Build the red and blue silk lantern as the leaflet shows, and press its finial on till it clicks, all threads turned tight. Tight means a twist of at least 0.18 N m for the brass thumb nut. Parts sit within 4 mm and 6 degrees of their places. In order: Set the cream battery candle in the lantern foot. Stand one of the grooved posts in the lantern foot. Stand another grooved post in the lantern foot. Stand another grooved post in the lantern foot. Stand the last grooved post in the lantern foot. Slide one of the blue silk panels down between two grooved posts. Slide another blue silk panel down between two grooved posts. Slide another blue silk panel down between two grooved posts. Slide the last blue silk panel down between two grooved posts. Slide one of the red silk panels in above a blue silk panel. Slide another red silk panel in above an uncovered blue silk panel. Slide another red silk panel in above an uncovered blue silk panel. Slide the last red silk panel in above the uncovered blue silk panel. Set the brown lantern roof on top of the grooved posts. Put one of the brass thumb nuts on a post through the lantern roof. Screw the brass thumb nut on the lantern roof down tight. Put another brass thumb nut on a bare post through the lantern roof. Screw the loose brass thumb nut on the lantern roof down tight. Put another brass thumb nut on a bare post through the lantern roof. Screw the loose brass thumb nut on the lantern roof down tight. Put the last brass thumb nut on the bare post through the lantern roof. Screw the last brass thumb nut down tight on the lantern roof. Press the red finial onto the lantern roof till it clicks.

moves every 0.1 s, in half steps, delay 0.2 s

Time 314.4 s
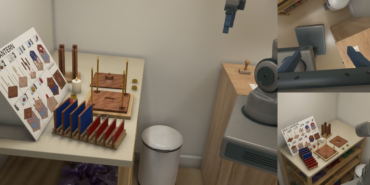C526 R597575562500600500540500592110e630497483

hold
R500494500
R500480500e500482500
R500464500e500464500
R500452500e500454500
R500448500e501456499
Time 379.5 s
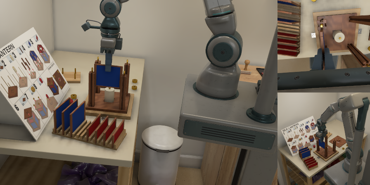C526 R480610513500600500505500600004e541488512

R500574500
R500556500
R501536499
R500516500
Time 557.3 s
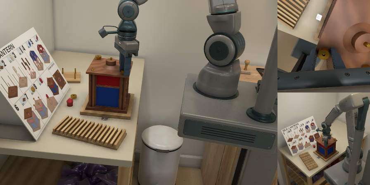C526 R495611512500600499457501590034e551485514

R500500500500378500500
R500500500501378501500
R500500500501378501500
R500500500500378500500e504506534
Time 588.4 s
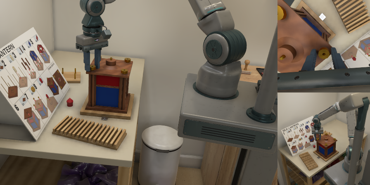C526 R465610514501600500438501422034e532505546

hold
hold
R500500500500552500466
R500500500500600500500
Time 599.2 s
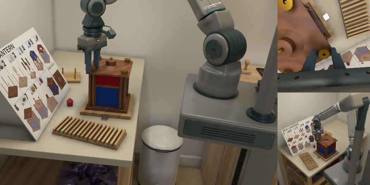C526 R465611514501600500448501415034e532506547

R500500500500546500466
R500500500500592500500
R500500500500612500500
R501500501501614499500
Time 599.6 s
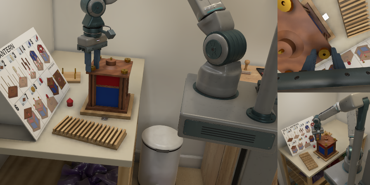C526 R465611514501600500445500416034e532505546

R501500501501614499500
R501500501501612499500e499482463
R501500501501612499500
R501498501501612499500
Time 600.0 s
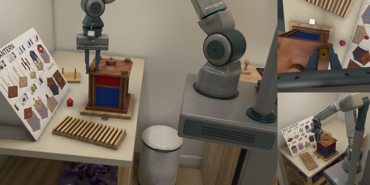C526 R465611514501600500402501483023e532500536

R501498501501614499500
R501498501501614499500
R500498500501612499500
R499498501501606499500
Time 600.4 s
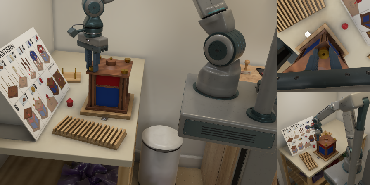C526 R465611514501600499421501561023e532497528

R500498503500582500500
R500498503501554501500
R500498503501540501500
R500498503500538500500
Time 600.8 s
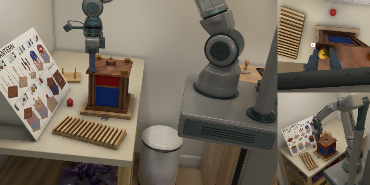C526 R465611514501600499488501599023e531495522

R500498503500538500500
R500498503501542499500e500500494
R500498503501566499500
R500498503501594499500
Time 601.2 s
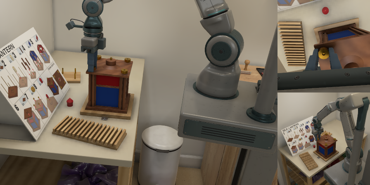C526 R465611514500600499522501597023e531494519

R500498503503610500500
R500498503503612500500
R500498503503612500500
R500498503501612499500
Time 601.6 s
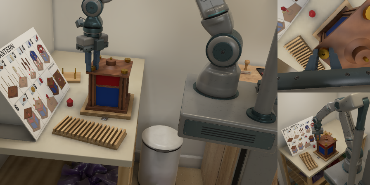C526 R465611514500600499575500566023e531494515

R500498503501612499500
R500498503501608499500
R500498503503582500500
R500498503503554500500
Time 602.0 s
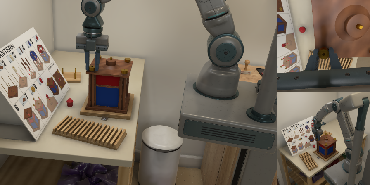C526 R465611514500600499599500489023e530493508

R500498503500540500500
R502498504500538500500e501498499
R501500501501536501500
R501500501503542500500
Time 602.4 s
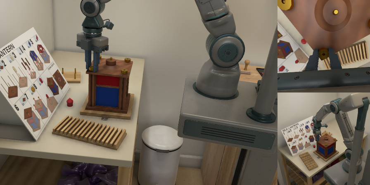C526 R465611514500600500585499447023e529494504

R501498501501568499500
R502498504500588500500
R503498503500562500500
R500500500500470500500
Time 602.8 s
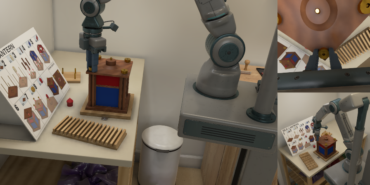C526 R465611514500600500557499418023e529494502

hold
R500498500500476500500
hold
hold
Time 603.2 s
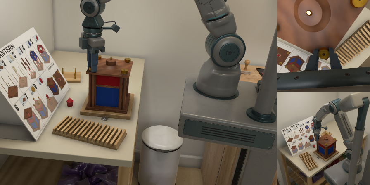C526 R465611514500600499553499415023e529494502

hold
R500498503500526500500
R500498503500548500500
R500498500500540500500
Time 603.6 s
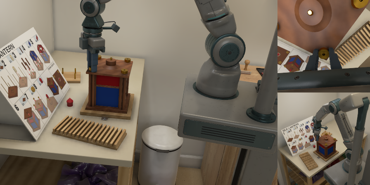C526 R465611514500600499554499416023e529494502

hold
R501498501500506500500
hold
hold
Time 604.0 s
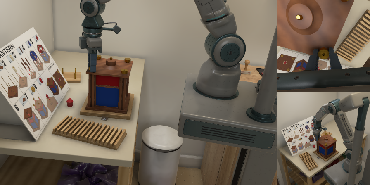C526 R465611514500600499534499406023e529494500

hold
R501498501500502500522
hold
hold
hold
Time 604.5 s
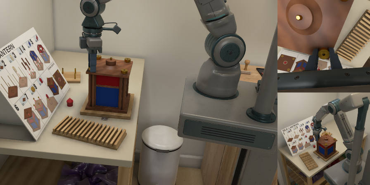C526 R465611514500600500533499406040e529494500

hold
hold
R500486500
R497468500
R486450503500502500500
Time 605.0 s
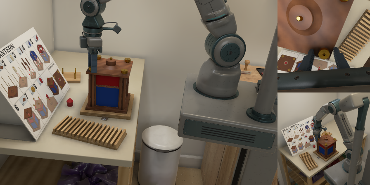C526 R465611514500600499532499405045e529494500

R471448511500504500500
R444488519500506500500
R426540527500508500503
R426580527500508500500
